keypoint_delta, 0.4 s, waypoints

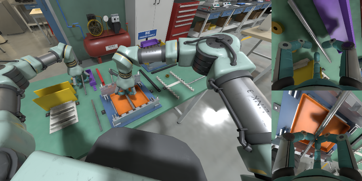R -55 442 370, -5 99 10, 88 0 48, 7, tips 0 -16 132, 6 7 129, -6 7 129. L -392 510 525, 0 100 0, 89 0 45, 30, tips 0 23 133, 20 -11 132, -20 -11 132. Base. Camera 1334, 0 75 66, 100 0 0

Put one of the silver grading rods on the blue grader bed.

R501501504508500496496501489t500511492i493493492m507493493 L502507500t500500500i500500500m500500500 B500500500
